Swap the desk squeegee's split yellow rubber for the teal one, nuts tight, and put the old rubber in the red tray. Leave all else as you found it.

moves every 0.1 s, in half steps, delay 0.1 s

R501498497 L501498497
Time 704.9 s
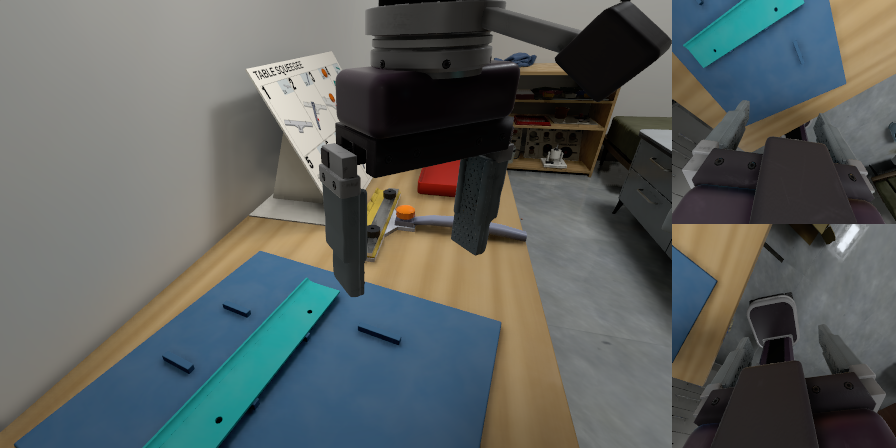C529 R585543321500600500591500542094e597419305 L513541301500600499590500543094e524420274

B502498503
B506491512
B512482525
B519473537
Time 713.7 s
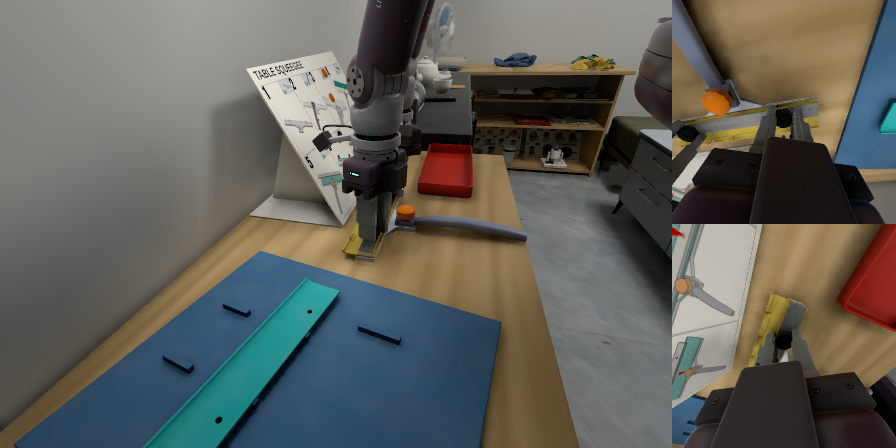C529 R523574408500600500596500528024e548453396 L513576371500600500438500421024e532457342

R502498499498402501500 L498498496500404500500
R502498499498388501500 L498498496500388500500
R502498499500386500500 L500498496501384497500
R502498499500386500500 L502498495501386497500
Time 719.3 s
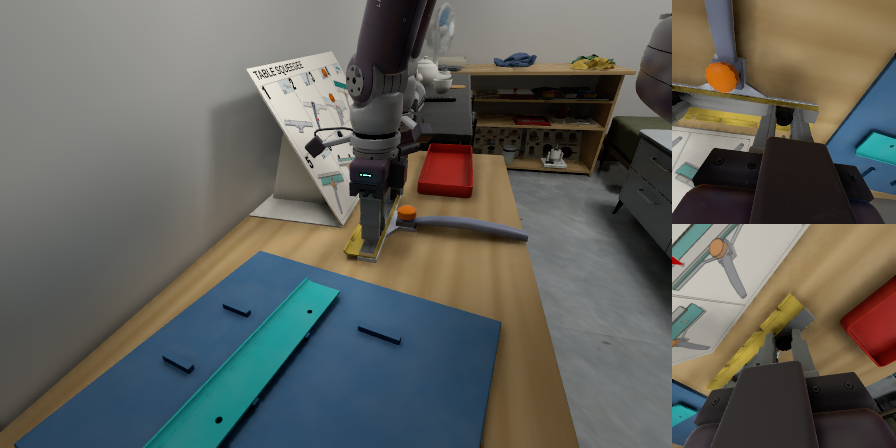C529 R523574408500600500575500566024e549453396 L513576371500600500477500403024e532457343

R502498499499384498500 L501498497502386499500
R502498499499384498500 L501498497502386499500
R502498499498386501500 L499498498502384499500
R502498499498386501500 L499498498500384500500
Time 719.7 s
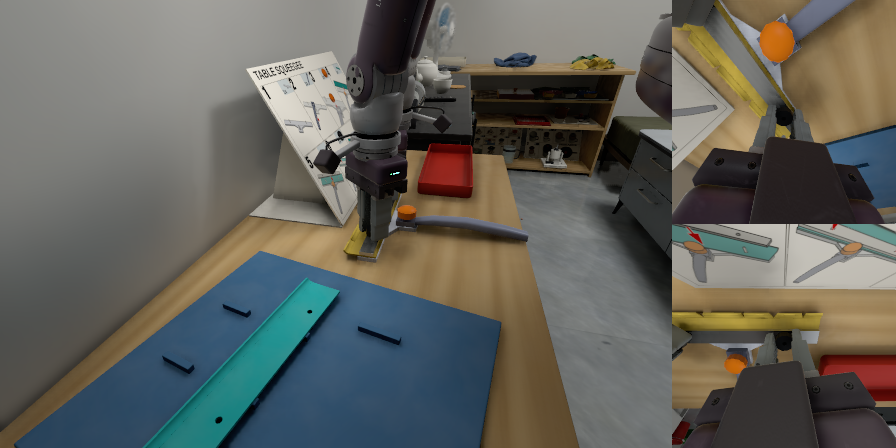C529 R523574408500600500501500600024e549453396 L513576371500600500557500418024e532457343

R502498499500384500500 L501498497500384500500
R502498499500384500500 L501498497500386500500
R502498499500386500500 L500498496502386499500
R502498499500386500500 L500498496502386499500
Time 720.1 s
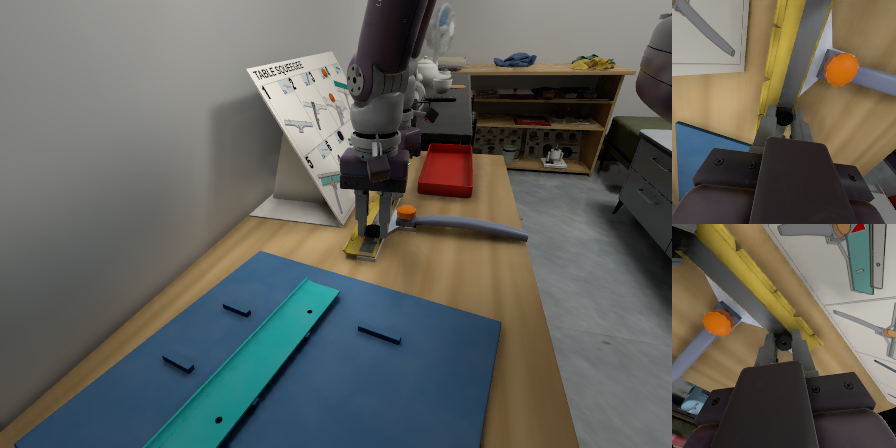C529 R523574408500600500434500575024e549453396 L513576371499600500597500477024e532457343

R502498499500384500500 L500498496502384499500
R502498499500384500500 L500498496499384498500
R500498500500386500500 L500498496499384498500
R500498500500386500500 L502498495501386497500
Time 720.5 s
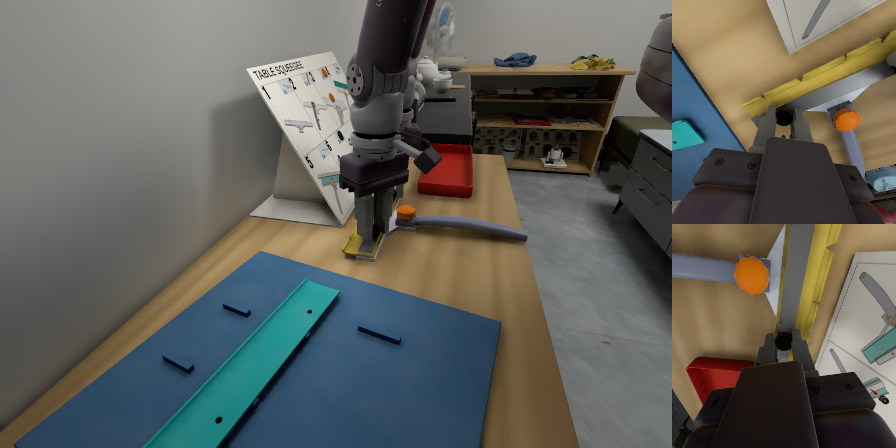C529 R523574408500600500400500490024e549453396 L513576371500600500576500565024e532457342

R500498500501386502500 L503498497502386499500
R502498499501392502500 L500498496500392500500
R502498499500430500500 L500498496500432500500
R500498500500474500500 L500498496500474500500
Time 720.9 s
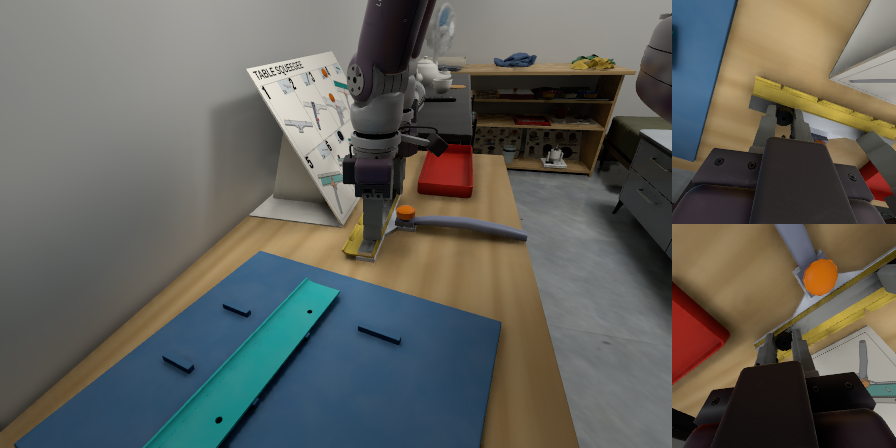C529 R523574408500600500436500423024e549453396 L513576371499600500508500600024e532457342

hold
hold
R501498497500500500500 L501498497500500500500
hold
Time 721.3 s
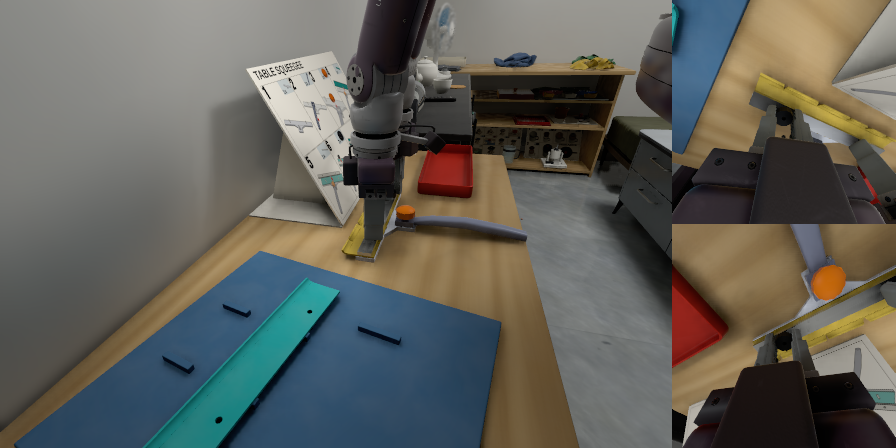C529 R523574408500600500440500420024e549453395 L513576371499600500503500600024e532457342

hold
hold
R502498499500500500515 L502498499500500500515
R502498499500500500508 L502498499500500500508
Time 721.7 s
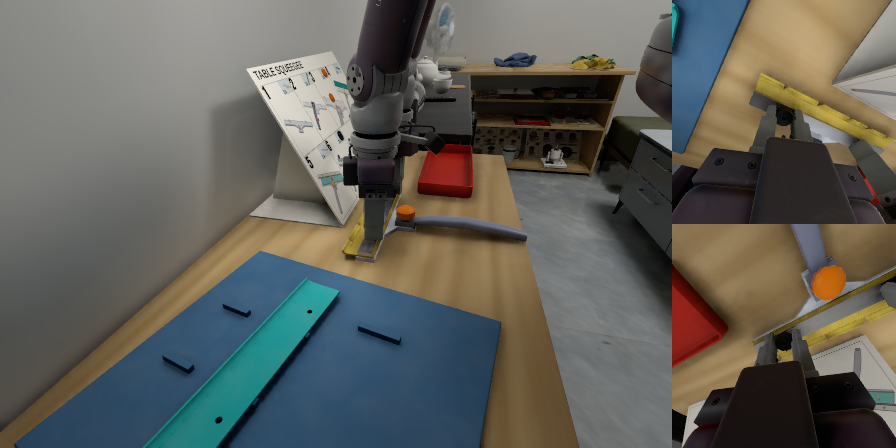C529 R523574408500600500440500420024e549453395 L513576371499600500503500600024e532457342

R501498497500504500500 L501498497500504500500
R499498498501540502500 L501498497500540500500
R500498500501584502500 L501498497500582500500
R501496502500608500500 L501498497500608500500
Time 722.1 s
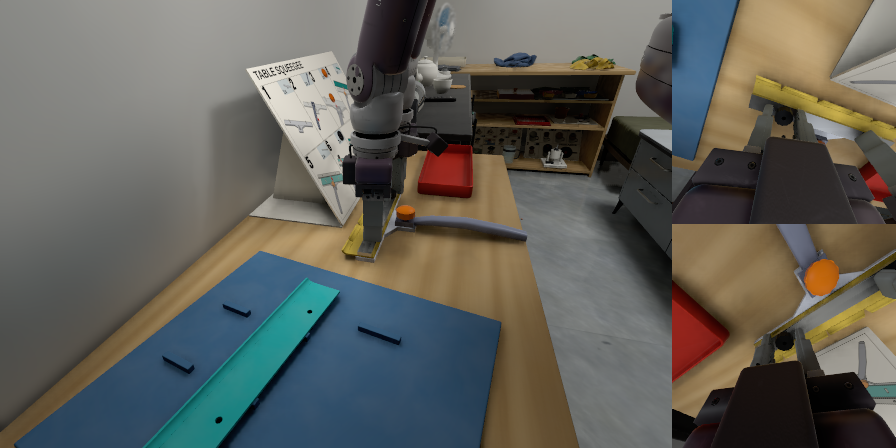C529 R523574408500600500426500433032e549453395 L513576371500600500522500598032e532457342

R502496499500614500500 L501498497500614500500
R501498497502614499500 L501498497500616500500
R501498497502614499500 L501498497499616503500
R501498497500616500500 L501500497499614503500
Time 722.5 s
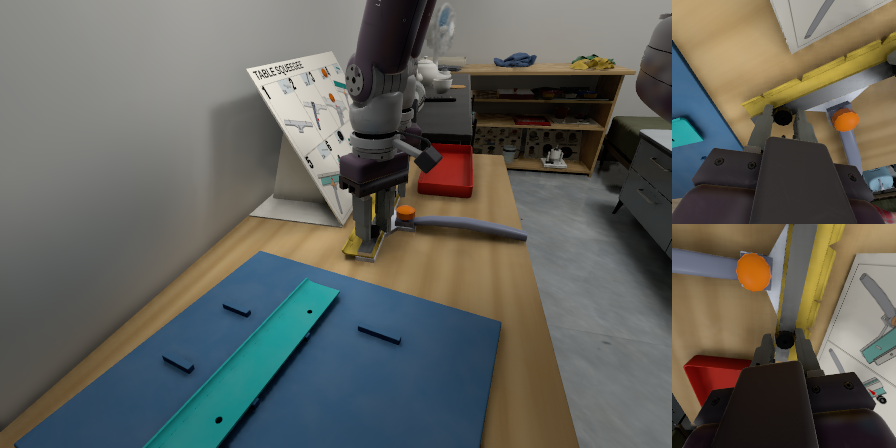C529 R523574408500600500400500509032e549453396 L513575371500600500587500550032e532457342

R502498499500616500500 L501500497498614501500
R502498499500614500500 L501498497500614500500
R501498497502614499500 L502498499500616500500
R501498497502616499500 L502498499499616503500
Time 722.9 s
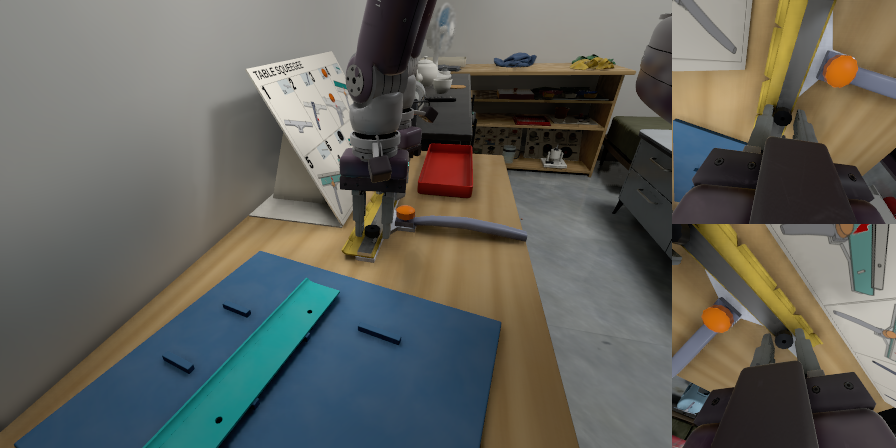C529 R523574408500600500440500580032e549453396 L513576371500600500595500470032e532457342

R501498497500616500500 L501498497499614503500
R502498499500616500500 L499498498500614500500
R502498499500614500500 L501498497500614500500
R499498498500614500500 L502498499500616500500
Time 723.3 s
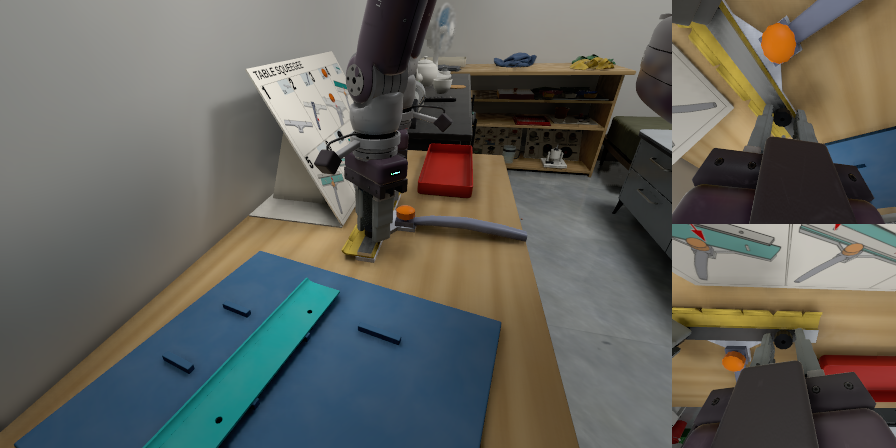C529 R523574408500600500510500600032e549453396 L513576371500600500550500414032e532457342

R501498497500614500500 L502498499499616503500
R501498497500614500500 L499498498501614502500
R501498497500612500500 L501498497500612500500
R501498497502578499500 L501498497500578500500
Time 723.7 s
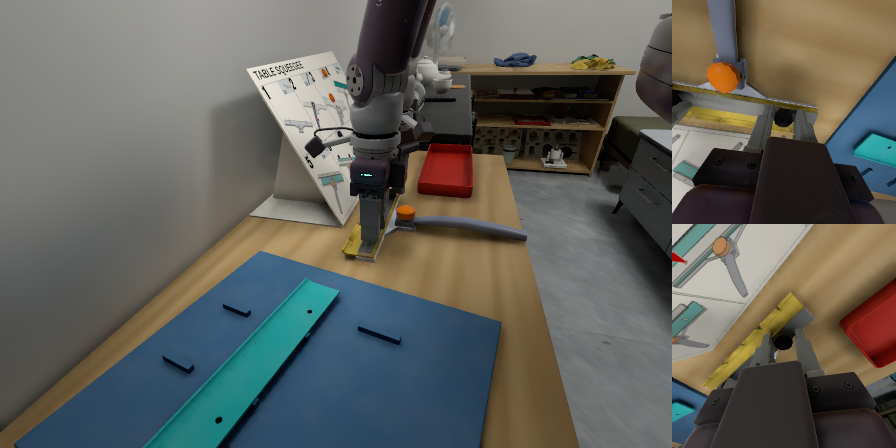C529 R523574408500600500586500551032e549453396 L513576371500600500460500408032e532457342

R502498499502534499500
L501498497501506502500
R501498497500498500488 L502498499500500500488
R501498497
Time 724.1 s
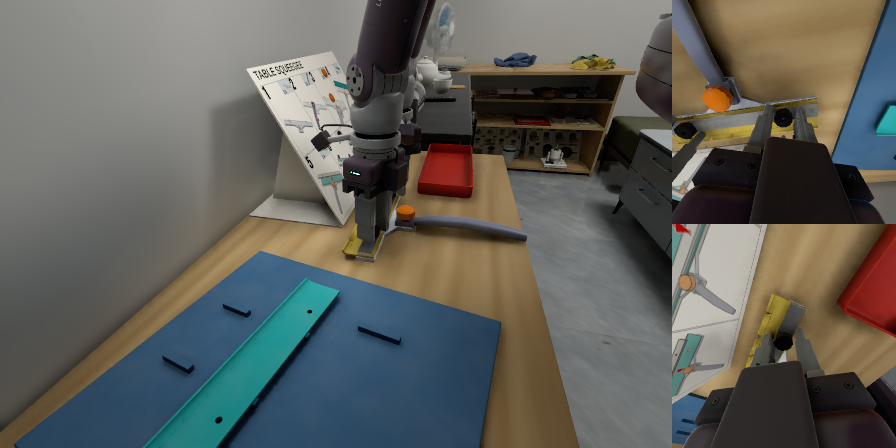C529 R523574408500600500596500528032e549453396 L513576370500600500438500421032e532457342

hold
L499498498
R501498497501498502500 L499498498500496500500
R501498497500462500495 L501498497500462500494
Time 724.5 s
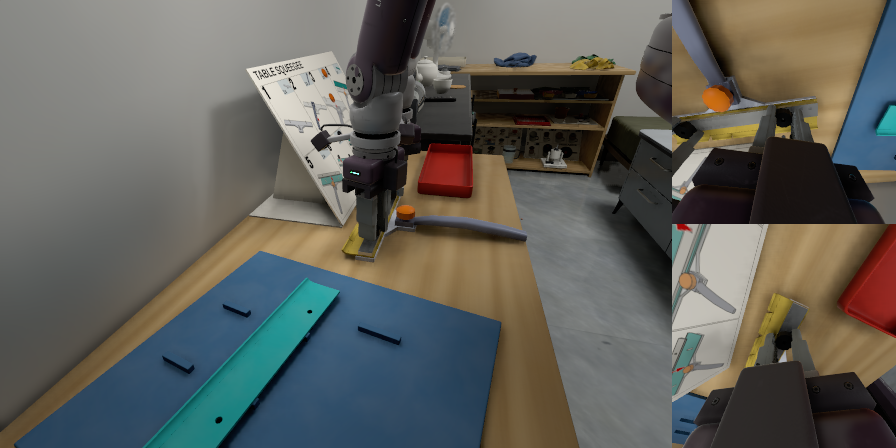C529 R523574408501600500596499529024e549453395 L513576371500600500438500421024e532457342

R502498499498418501500 L501498497502418499500
R502498499498392501500 L501498497502392499500
R502498499500386500500 L501498497500386500500
R502498499500384500500 L500498496500384500500
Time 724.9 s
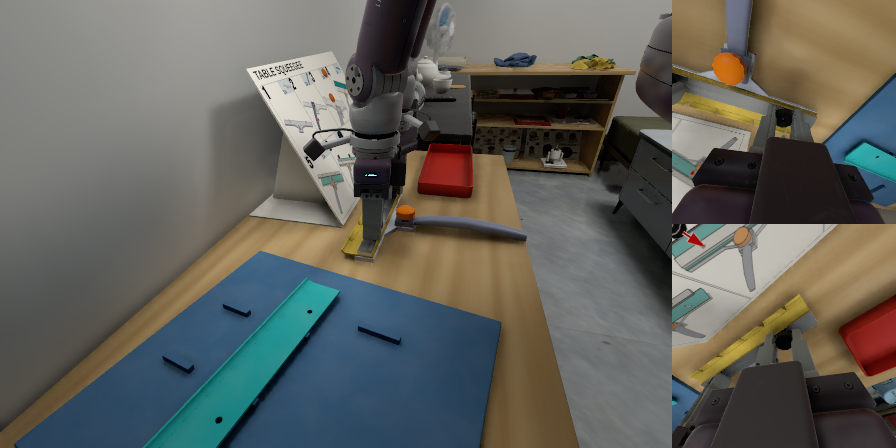C529 R523574408500600500563500578024e549453396 L513576371500600500493500400024e532457342

R502498499500384500500 L502498495500384500500
R502498499500386500500 L502498495500386500500
R502498499500386500500 L502498495502386499500
R503498501500386500500 L500498496502384499500
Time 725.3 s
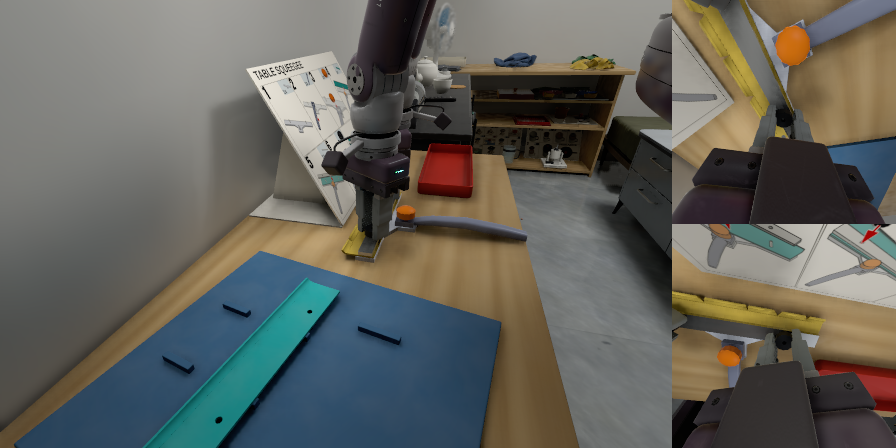C529 R523574408500600500485500599024e549453395 L513575371499600500569500428024e532457342

R503498501500384500500 L500498496500384500500
R501498502500384500500 L500498496499384498500
R501498502500386500500 L501500493499386498500
R502498499500386500500 L501500493499384498500
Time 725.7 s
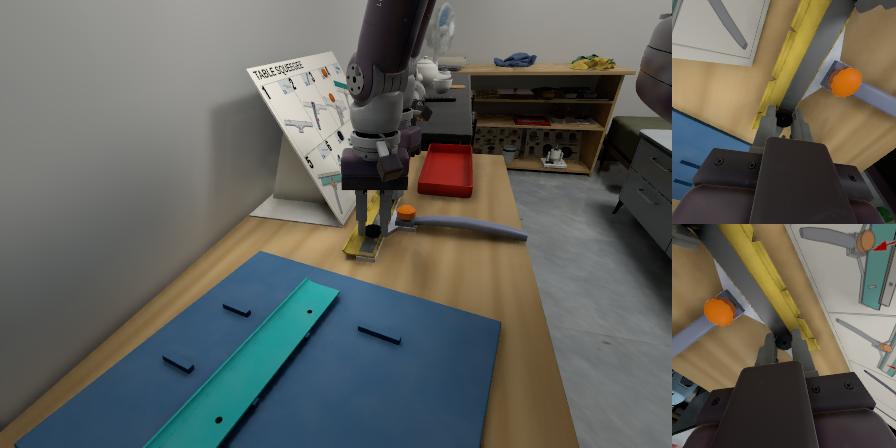C529 R523574408500600500416500555024e549453395 L512575371499600500600501504024e532457342

R502498499501384502500 L501498493500384500500
R502498499501384502500 L502498495502384499500
R503498501500386500500 L502498495501386497500
R500498500500386500500 L502498495501386497500
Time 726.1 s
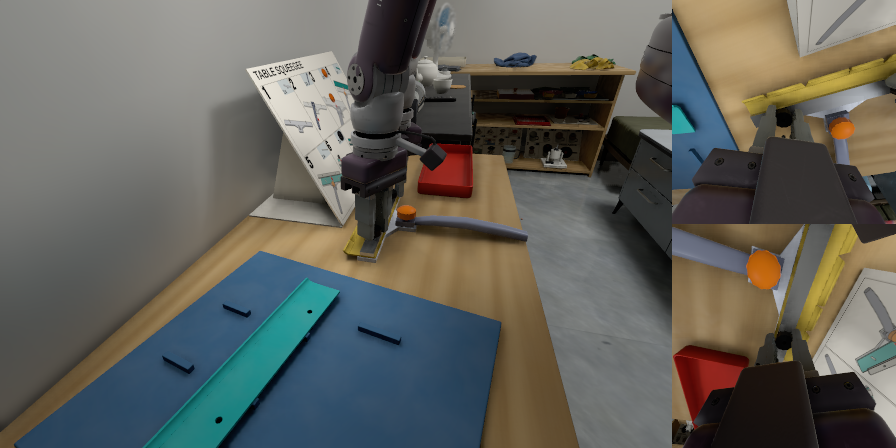C529 R523574408500600500403500474024e549453395 L513575371499600500564501577024e532457342

R500498500498388501500 L502498495502388499500
R502498499498422501500 L503498497502422499500
R502498499500466500500 L501498497502466499500
R502498499
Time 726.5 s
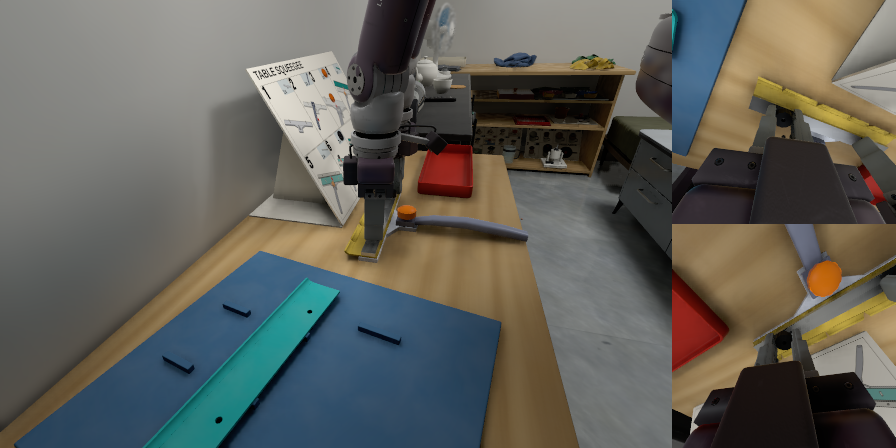C529 R523574408500600500439500421024e549453396 L513575371499600500504500600024e532457342

L501498497500500500500
hold
hold
R502498499501500502514 L501498497500502500514
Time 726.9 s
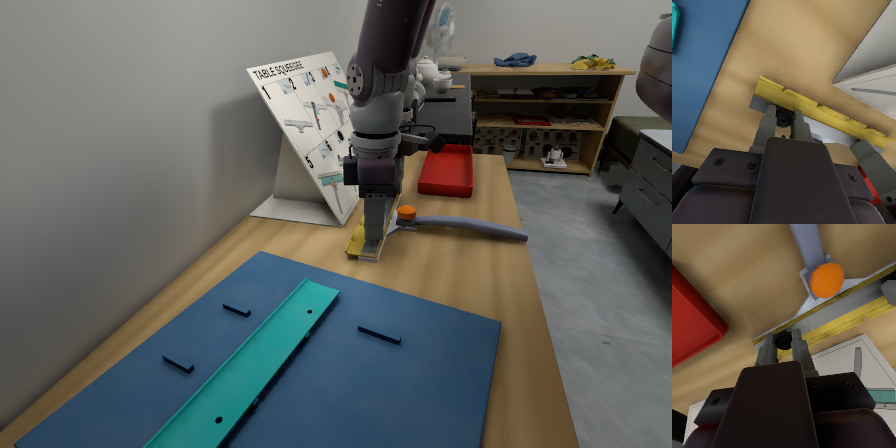C529 R523574408500600500440500420024e549453395 L513575371500600500503500600024e532457342

R502498499501500502508 L501498497500502500508
L501498497500500500500
hold
R499498498500504500500 L500498500500502500500
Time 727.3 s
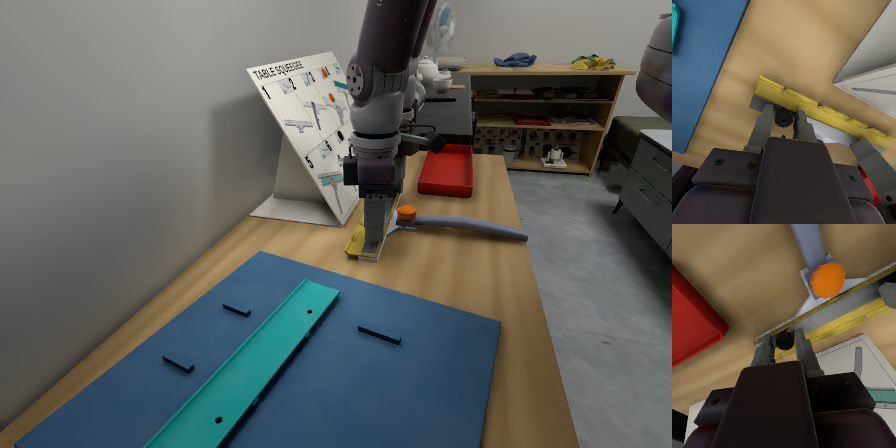C529 R523574408500600500440500420032e549453396 L513575370500600500503500600032e532457342

R501498497500538500500 L500498500500538500500
R501498497500582500500 L501498497500582500500
R501498497502608499500 L501498497500608500500
R502498499502614499500 L501498497501614502500
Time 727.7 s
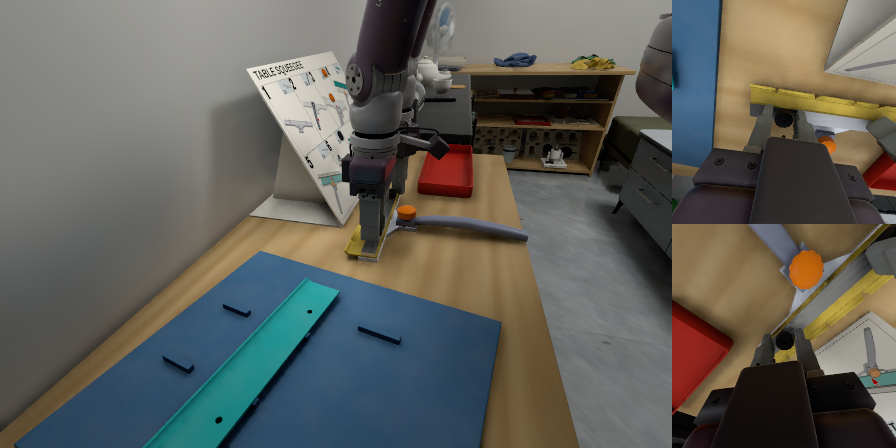C529 R523574408500600500414500449032e549453396 L513575371500600500540500591032e532457342

R502498499500614500500 L501498497501616502500
R501498497500616500500 L501498497498616501500
R501498497500616500500 L502498499498614501500
R501498497502614499500 L502500499498614501500
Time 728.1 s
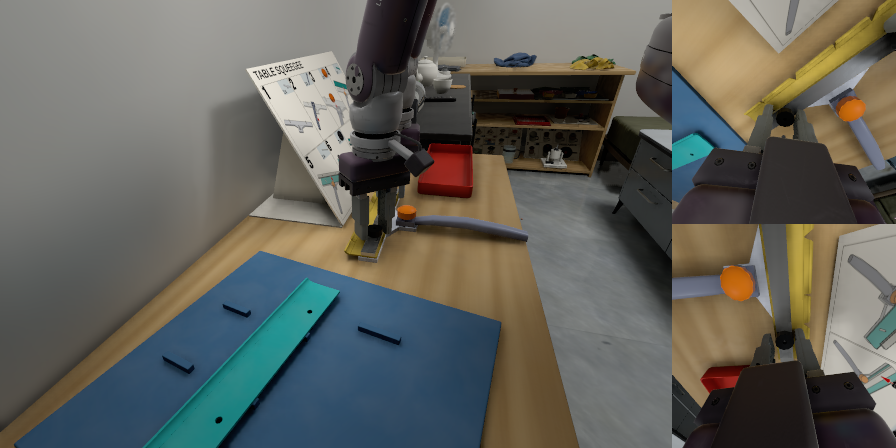C529 R523574408500600500405500530032e549453396 L513575370500600500595500531032e532457342

R502498499502614499500 L501498497501614502500
R499498498500614500500 L501498497501616502500
R501498497500616500500 L501498497500616500500
R502498499500616500500 L502498499498614501500
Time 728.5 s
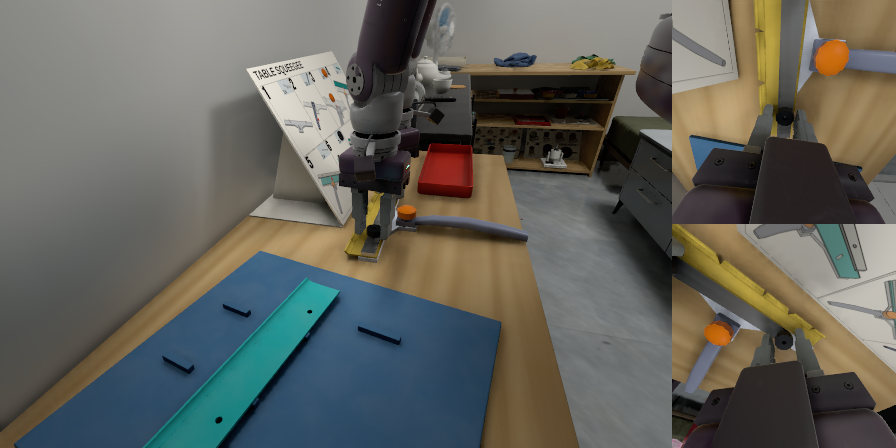C529 R523574408500600500458500591032e549453395 L513575370500600500586500450032e532457342

R502498499500614500500 L500498500499614503500
R501498497500614500500 L499498498501614502500
R501498497500614500500 L501498497500616500500
R501498497502614499500 L501498497500614500500
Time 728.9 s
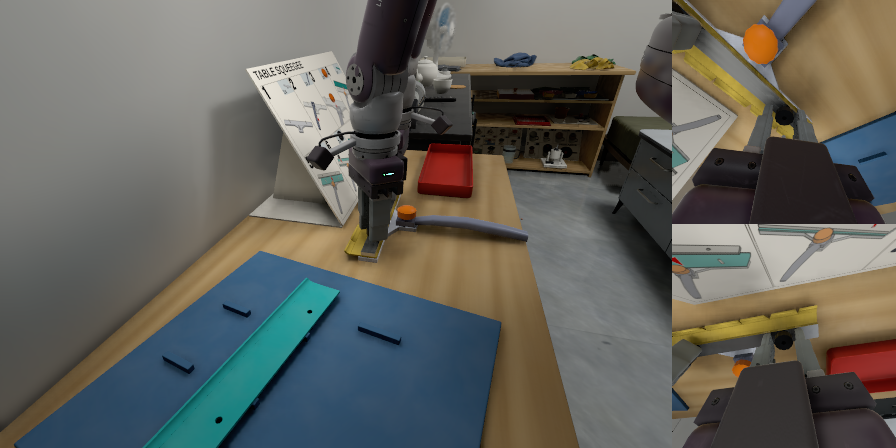C529 R523574408500600500540500592032e549453396 L513575371500600500521500402032e532457342

R501498497502616499500 L502498499501614502500
R501498497500612500500 L501498497501612502500
R502498499500578500500 L501498497498578501500
L501500497500532500500
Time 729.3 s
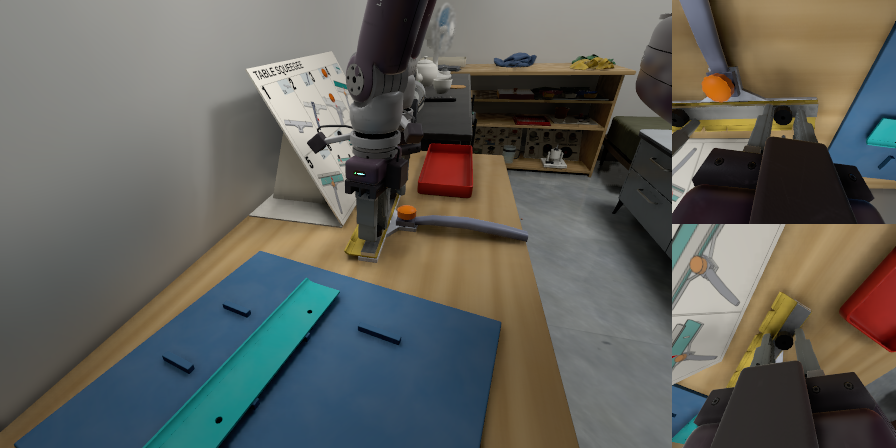C529 R523574408500600500594500535032e549453395 L513575371500600500444500417032e532457342

R501498497500506500500 L502500499500506500500
R499498498501500502488 L501498497500500500488
hold
R502498499
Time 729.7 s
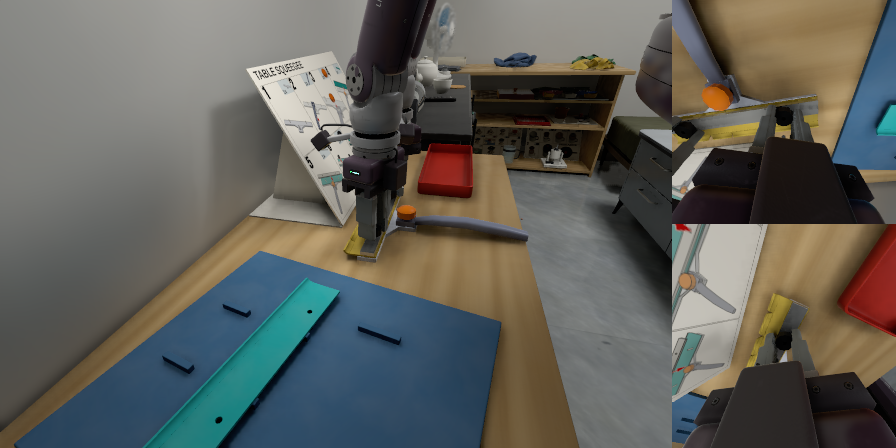C529 R523574408500600500596500529024e549453395 L513575371500600500438500421024e532457342

hold
R502498499500496500495 L501498497500496500494
R502498499500462500500 L501498497500462500500
R502498499500418500500e502502499 L501498497500418500500e495496504
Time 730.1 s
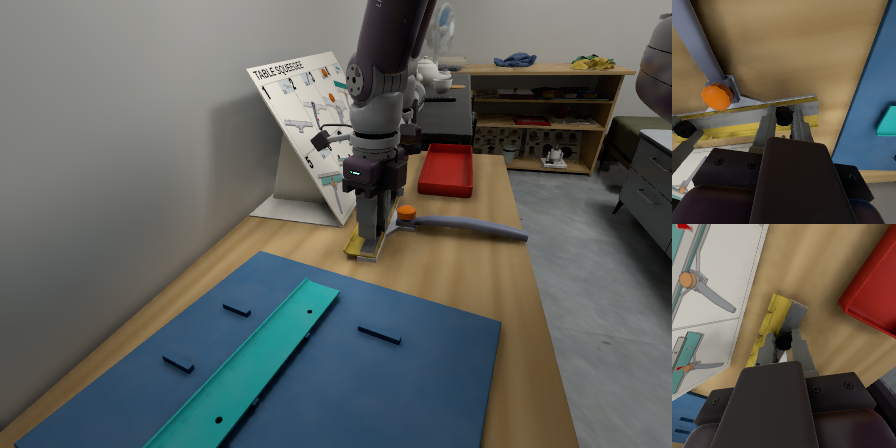C529 R523574408500600500595500532024e549453395 L513576371500600500441500419024e532457342

R502498499500392500500 L501498497502392499500
R502498499500386500500 L501498497502386499500
R502498499500384500500 L501498497502384499500
R501496497500384500500 L501498497500384500500
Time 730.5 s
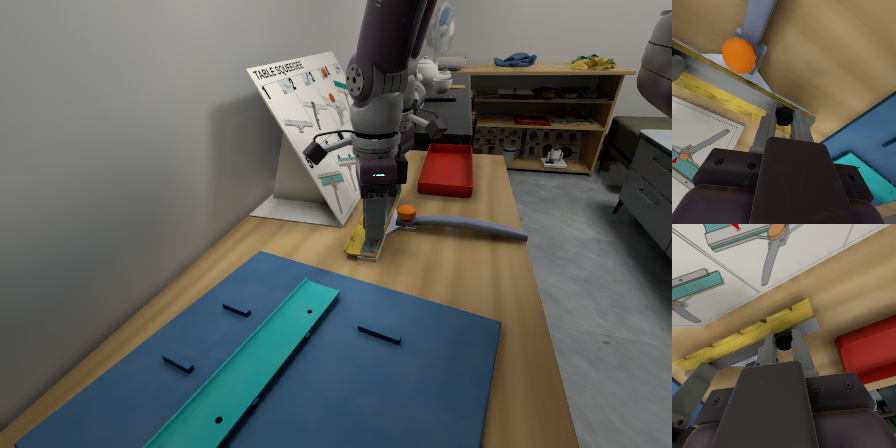C529 R523574408500600500546500589024e550453395 L513576371500600500514500401024e532457342

R501496497500384500500 L501498497500384500500
R502498499498386501500 L501498497502386499500
R502498499498386501500 L501498497502386499500
R502496499500386500500 L501498497502384499500
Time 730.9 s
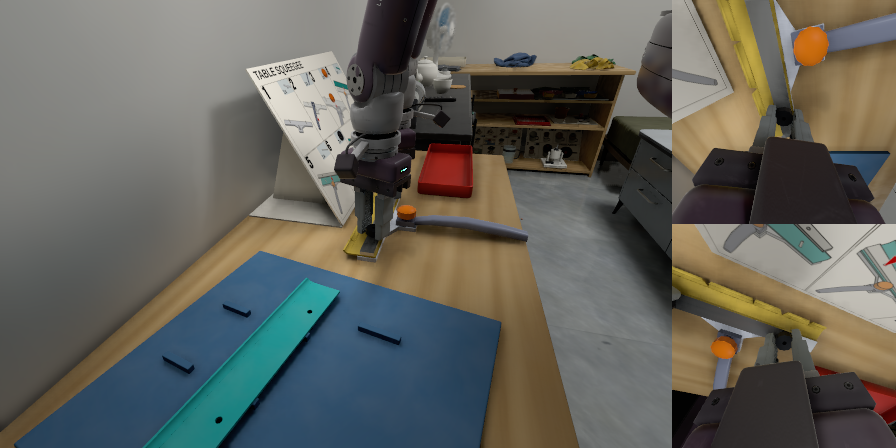C529 R523574408500600500464500593024e550453395 L513576371500600500583500444024e532457342

R501496497500384500500 L501498497500384500500
R501498497500384500500 L501498497499386498500
R502498499500386500500 L501498497502386499500
R502498499500386500500 L501498497502386499500
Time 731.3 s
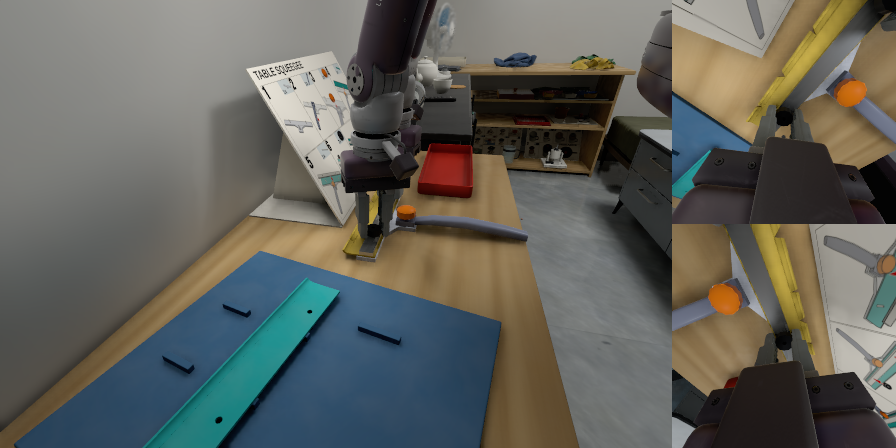C529 R523574408500600500407500536024e550453395 L513576371500600500597501524024e532457342

R502498499500386500500 L501498497502384499500
R502498499500384500500 L501498497501384497500
R502498499500384500500 L500498496502386499500
R502498499500388500500 L500498496502388499500
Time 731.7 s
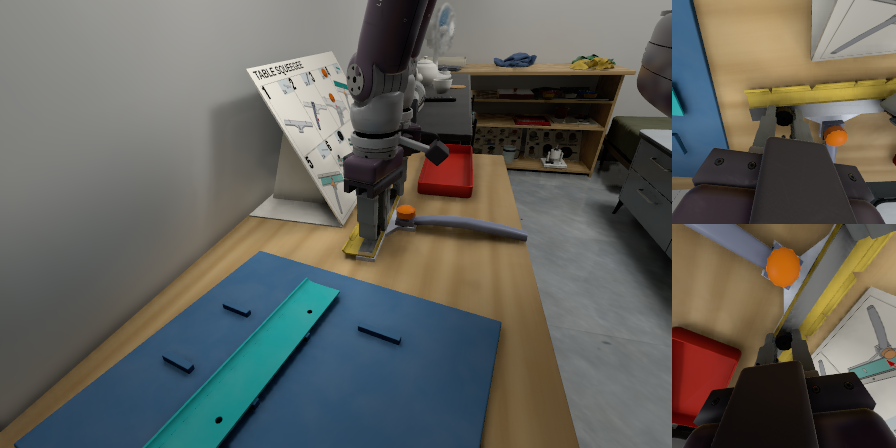C529 R523574408500600500407500464024e550453395 L513575371499600500556501583024e532457342

R502498499500422500500 L502498495502422499500
L502498495502466499500
R502498499500494500500
hold
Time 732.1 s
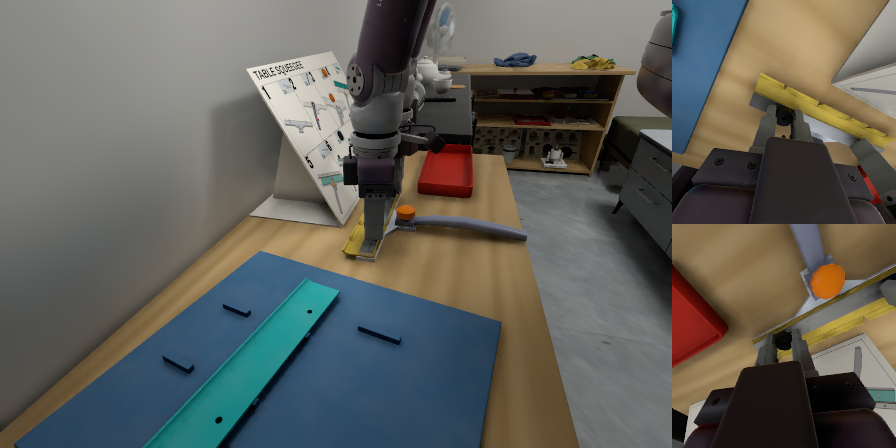C529 R523574408500600500440500420024e550453395 L513575371500600500503500600024e532457342

hold
R501498497500500500500 L501498497500500500500
hold
hold
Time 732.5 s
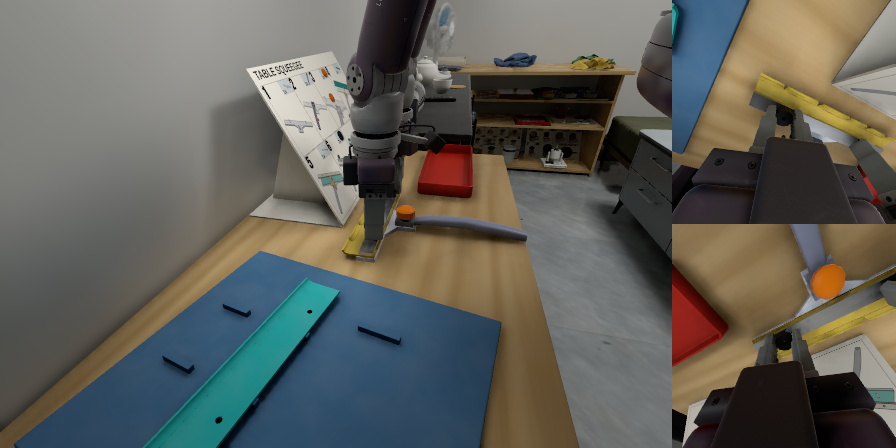C529 R523574408500600500440500420024e550453395 L513575371500600500503500600024e532457342

hold
R502498499500500500515 L502498499500500500515
R502498499500500500509 L502498499500500500508
hold
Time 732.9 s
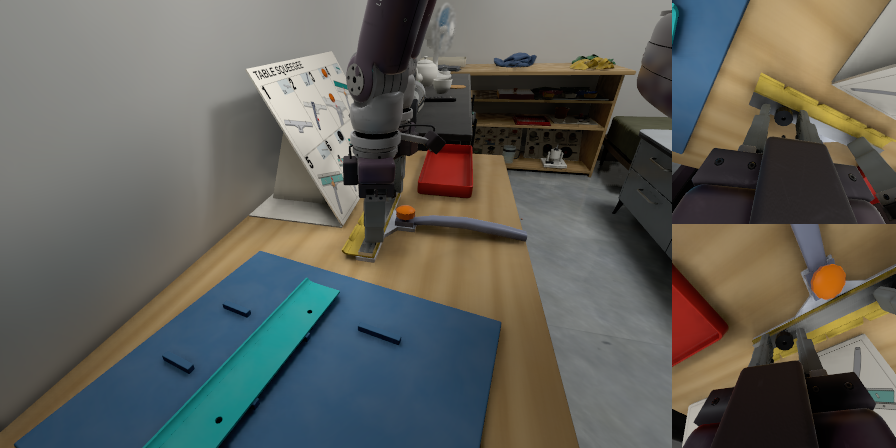C529 R523574408500600500440500420039e550453395 L513575371500600500503500600039e532457342

R501498497
hold
R501498497500530500500 L501498497500530500500
R502498499500576500500 L500498496500576500500
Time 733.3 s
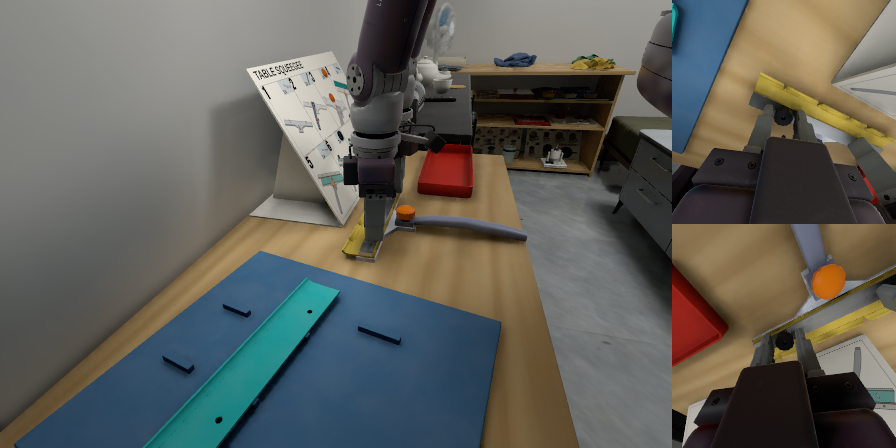C529 R523574408500600500439500421033e550453395 L513575371500600500505500600032e532457342

R502498499502606499500 L500498496500606500500
R502496499502614499500 L501498497498614501500
R501496497502614499500 L501498497499614503500
R502498499501616502500 L502498499501614502500
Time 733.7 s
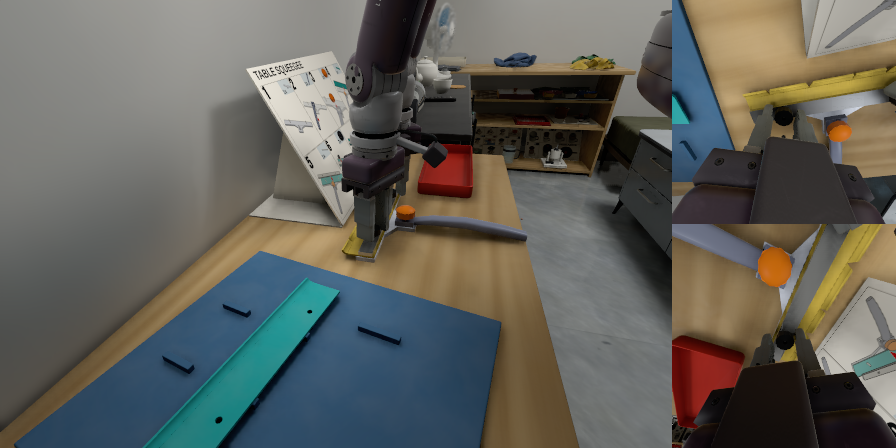C529 R523573408500600500401500484033e550453395 L513575371500600500571500570032e532457342

R502498499501616502500 L502498499500616500500
R501498497500614500500 L499498498498616501500
R499498498500614500500 L499498498499614503500
R499498498502614499500 L501498497501614502500
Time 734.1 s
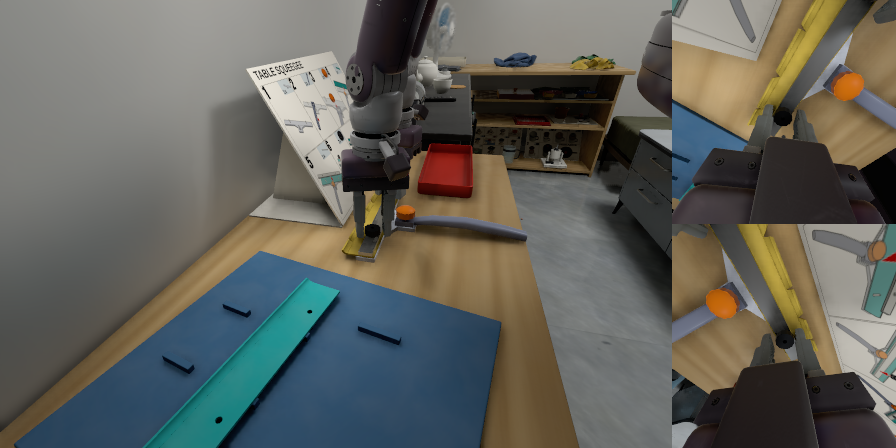C529 R523573408500600500422500563033e550453395 L513575371500600500600500494032e532457342

R502498499502616499500 L501498497500614500500
R501498497500616500500 L501498497498616501500
R501498497500614500500 L502498499499616503500
R502498499500614500500 L502498499501614502500
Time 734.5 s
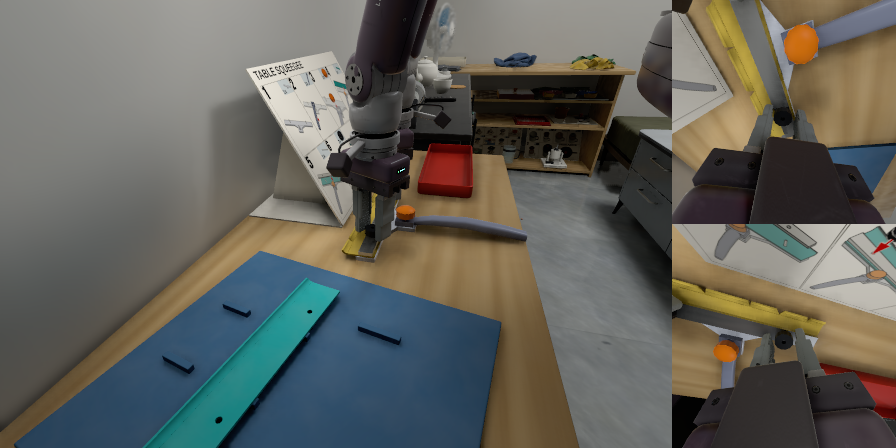C529 R523573408500600500495500600033e550453395 L513575370500600500562500422032e532457342

R502498499500614500500 L501498497500614500500
R501498497500616500500 L501498497498614501500
R501498497500616500500 L500498500499616503500
R501498497500614500500 L500498500501614502500
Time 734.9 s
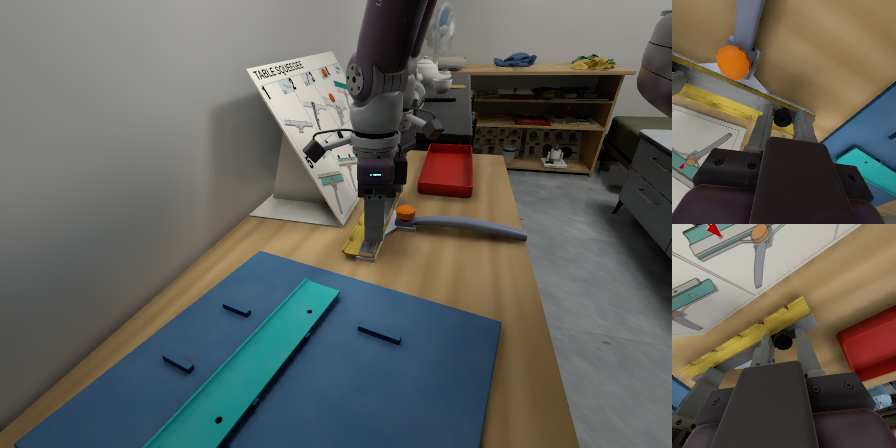C529 R523573408500600500571500571033e550453395 L513575371500600499484499401032e532457342

R501498497500586500500 L501498497500586500500
R501498497500540500500 L501498497500540500500
L501498497500510500500
R502498499500500500487 L501498497500500500488
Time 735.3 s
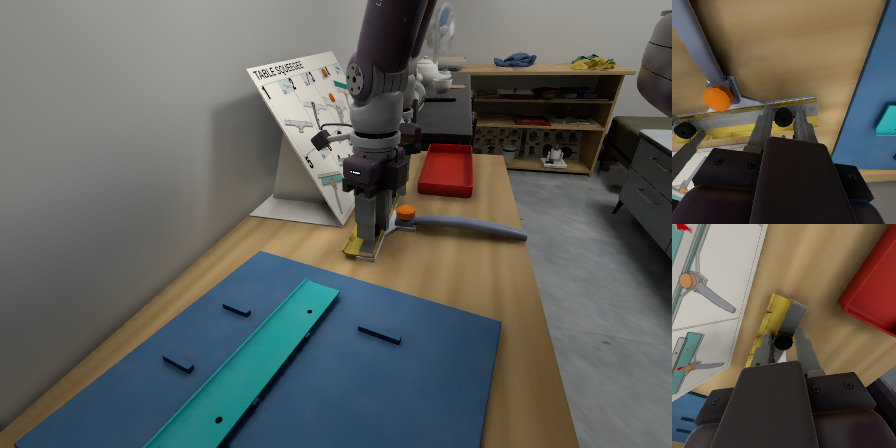C529 R523573408500600500596500529033e550453395 L513575371500600500439500421032e532457342

hold
hold
hold
R501498497502500499494
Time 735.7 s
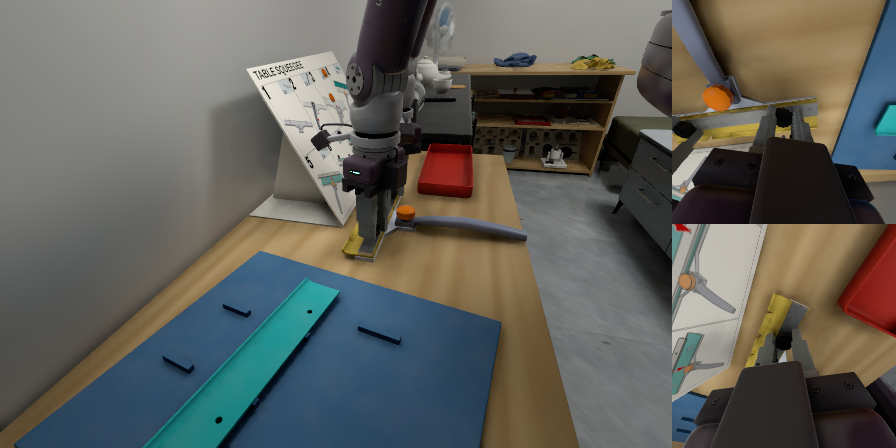C529 R523573408500600500596500529024e550453395 L513575371500600500439500421024e532457342

R501498497500470500500 L501498497500470500494
R502498499500426500500 L501498497502426499500
R502498499500396500500 L502498499502396499500
R502498499500386500500 L501498497502386499500
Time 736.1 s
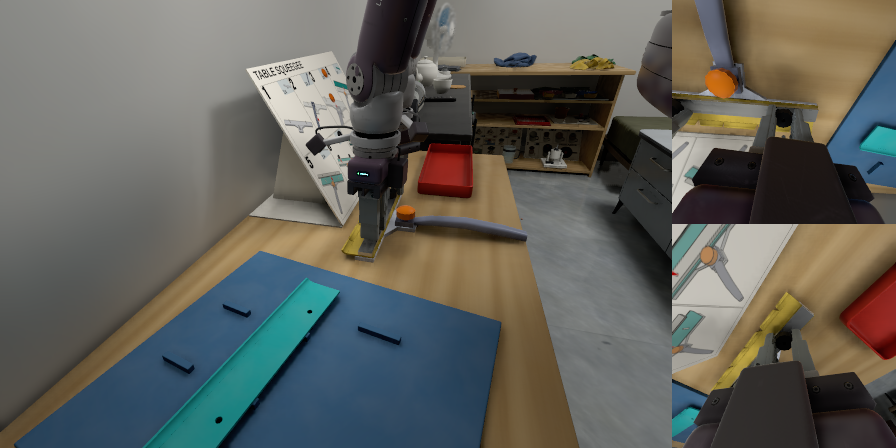C529 R523573408500600500580500559024e550453395 L513575371500600500469500405024e532457342

R502498499500384500500 L501498497500384500500
R502498499500384500500 L500498496500384500500
R502498499500384500500 L500498496502386499500
R502498499500384500500 L500498496502386499500
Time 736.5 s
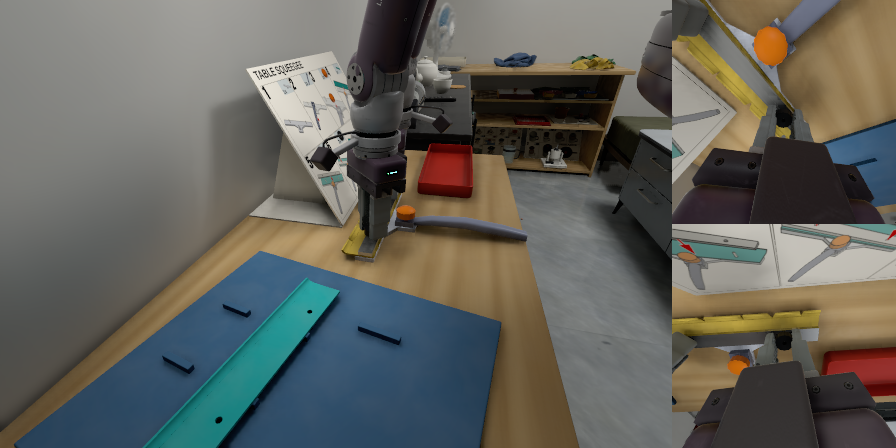C529 R523573408500600500510500600024e550453395 L513575371499600500550500413024e532457342

R503498501500386500500 L500498496499384498500
R503498501500386500500 L502498495499384498500
R503498501500384500500 L501498493499384498500
R501498502500384500500 L501498493500384500500
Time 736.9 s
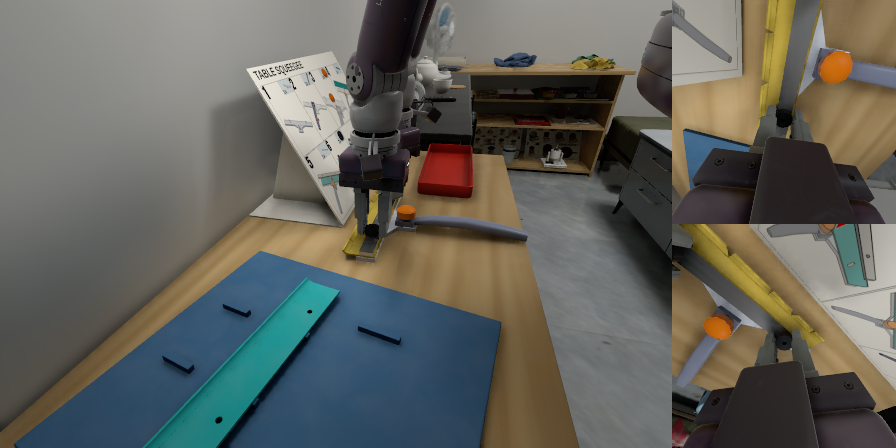C529 R523573408500600500433500574024e550453395 L513575371500600500598500479024e532457342

R501498502500384500500 L501498493500386500500
R503498501500384500500 L502498495499386498500
R503498501501384502500 L502498495501384497500
R503498501501386502500 L500498496502384499500
